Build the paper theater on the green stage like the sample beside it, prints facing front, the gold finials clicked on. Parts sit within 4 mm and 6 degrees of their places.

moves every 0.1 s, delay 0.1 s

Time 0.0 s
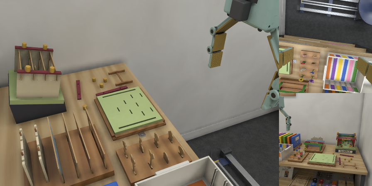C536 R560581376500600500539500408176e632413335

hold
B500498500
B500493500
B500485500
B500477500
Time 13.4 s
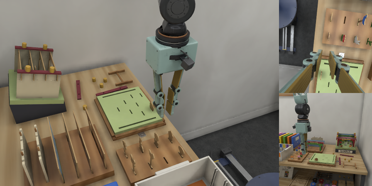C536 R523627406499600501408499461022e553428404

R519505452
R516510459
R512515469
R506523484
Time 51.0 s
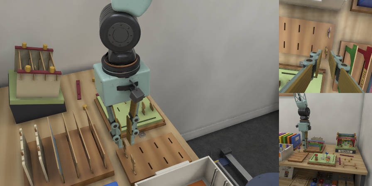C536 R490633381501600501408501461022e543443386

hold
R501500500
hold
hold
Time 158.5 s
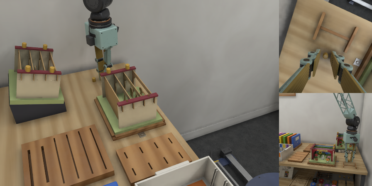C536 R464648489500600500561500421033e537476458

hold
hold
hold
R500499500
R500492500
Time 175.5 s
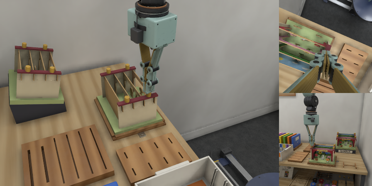C536 R509612418500600500561500421000e560421413

hold
R500500499
R500489499500500500540
R502475500500500500540
R504465500500500500540
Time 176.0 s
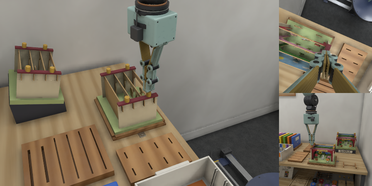C536 R509610418500600500561500421000e562420412

R511468499500500499540
R519476498500500499540
R527486497500500499531
R532494497
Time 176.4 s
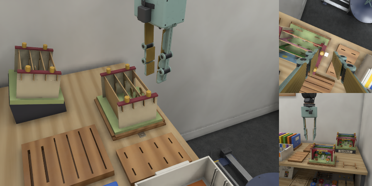C536 R515596418499600500561501421051e572410411

R528499497
R521500498
R511500499500500499500
hold
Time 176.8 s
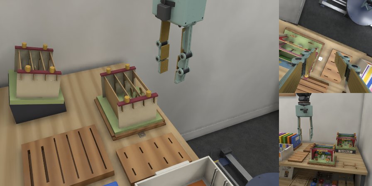C536 R526595417499600500561501421060e578405411

hold
hold
hold
hold
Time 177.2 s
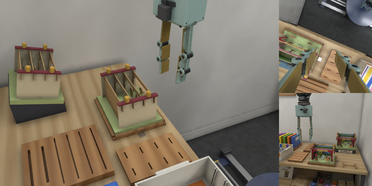C536 R526596417500600500561500421060e578405411

hold
hold
hold
hold
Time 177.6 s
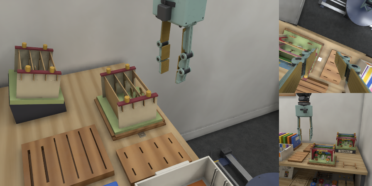C536 R526596417500600500561500421060e578405411

hold
hold
hold
hold
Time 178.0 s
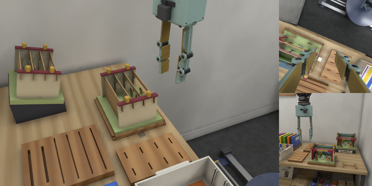C536 R526596417500600500561500421060e578405411

done
